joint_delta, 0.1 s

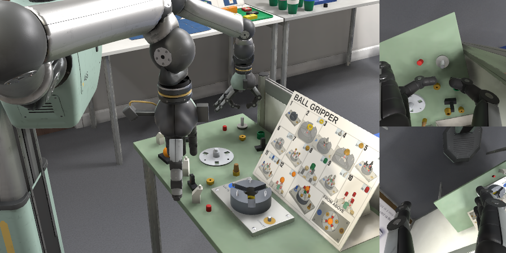R joints 152 61 -131 138 -81 29 69, 361 -301 395, 0 0 -100, 0 100 0, 126, tips 0 -75 145, 23 74 147, 0 74 147, -23 74 147. L joints 81 57 -115 52 -61 15 -85, 524 598 88, -1 0 -100, 100 9 -1, 21, tips 0 21 129, 23 -101 131, 0 -18 131, -23 -101 131. Torso joints 810. Base. Camera 440 -1092 897, -6 88 -46, 100 5 -4

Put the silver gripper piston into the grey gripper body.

R499500500499500500500500i500500500 L448470498444540524494499t500500500i500498498m500500500r500497497 B500500500
